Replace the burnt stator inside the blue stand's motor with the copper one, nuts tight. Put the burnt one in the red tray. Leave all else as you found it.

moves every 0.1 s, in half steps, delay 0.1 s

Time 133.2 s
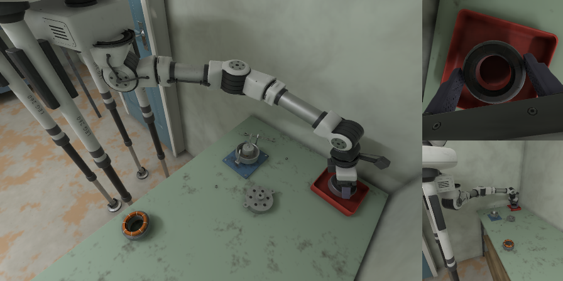C547 R613646333539591487468500405079e520583397

R500504500
R500504500
R498506499
R497510501
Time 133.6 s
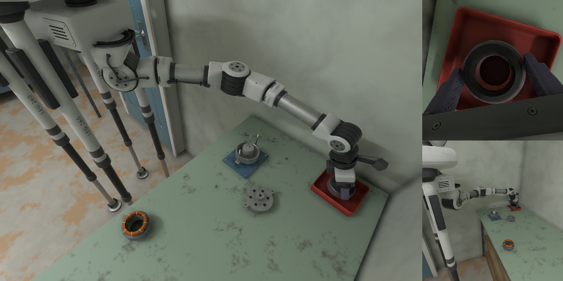C547 R613648334539591487468500405079e520584397

R500496500
hold
R500496500
R497496501
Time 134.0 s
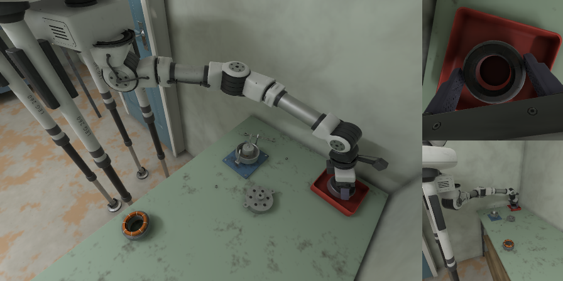C547 R613648333539591487468500405079e520584397

hold
hold
R500500500500500500515
hold
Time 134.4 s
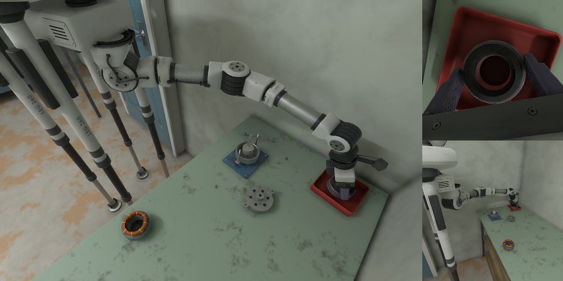C547 R613648333539591487468500405079e520584397

hold
hold
R500496500
R500480500
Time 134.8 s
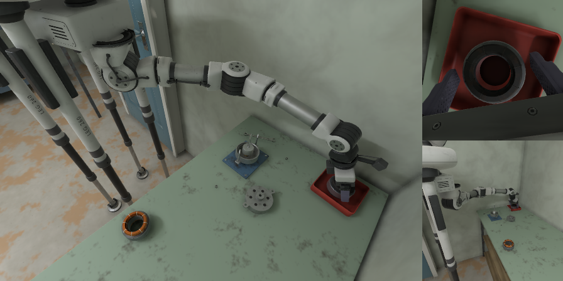C547 R613648333539591487468500405094e520584397

R494458499502502501500
R483432497502506501500
R460422493503512502500
R429428486503518502500
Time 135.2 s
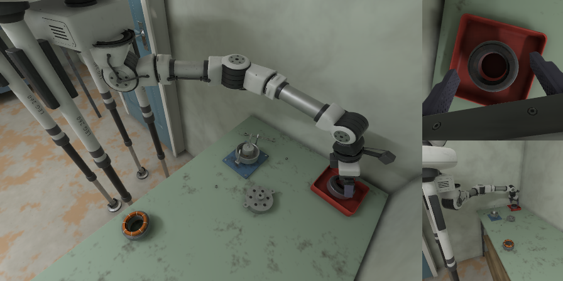C547 R611637333539591486465501406094e520579399

R406444479505522503500
R393460476506526501500
R387472475507528500500
R383478475505530499500
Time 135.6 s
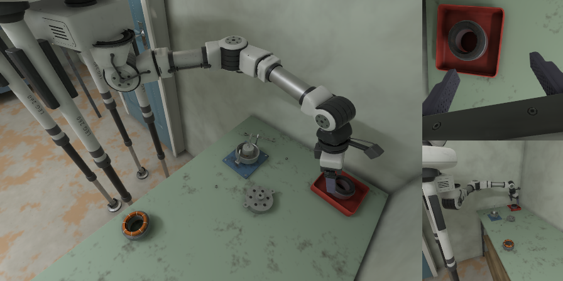C547 R587625328536592484447506416094e518568414

R383480475506534497500
R383484475506536497500
R384486473508536495500
R384490473509538493500
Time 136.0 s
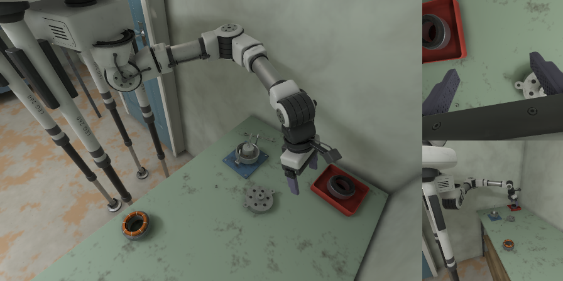C547 R564621324535592480429511430094e516564420

R382492472509540493500
R379494473508540495500
R381496474508540495500
R381498474508540495500
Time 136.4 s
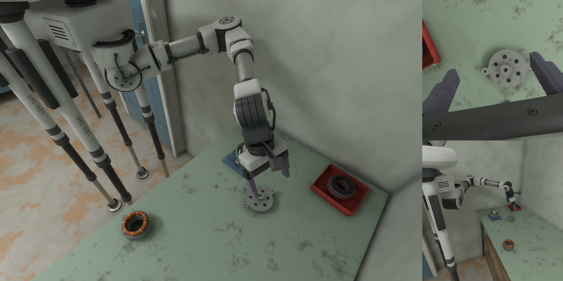C547 R539619318533591475413520454094e515559422

R380500471506542497500
R380502471504542500500
R379506473504540505500
R378508475503540506500
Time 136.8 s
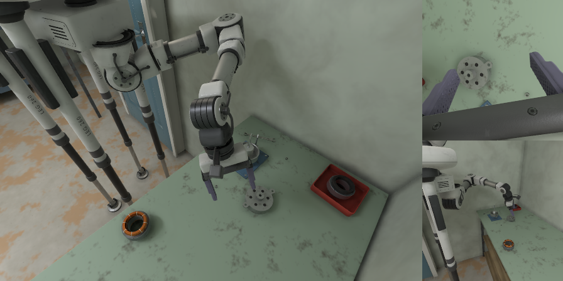C547 R513619313527591470404523484094e515556419

R378510475502540508500
R376512473503540511500
R377514476502540513500
R379518477500538516500
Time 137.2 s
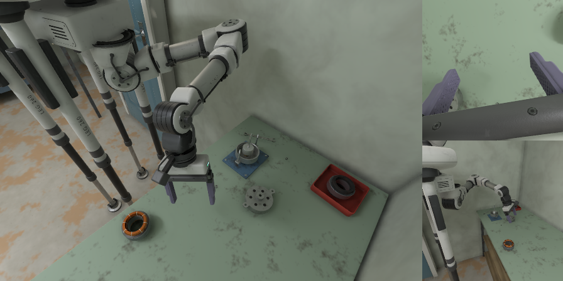C547 R482622307509594466403516518094e518558407

R379524477497534517500
R380532476497532517500
R388540478497530517500
R403552483498526515500
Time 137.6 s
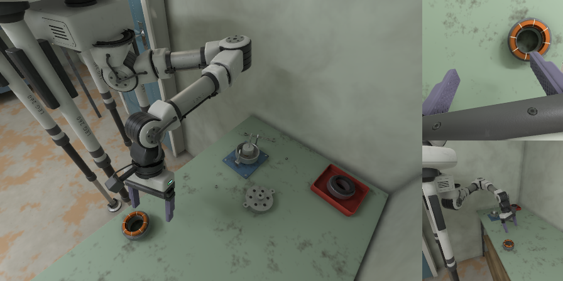C547 R460627302491593464408506539094e519564396

R428558488497518512500
R462550494499510506500
R489534498499504502500
R500516500
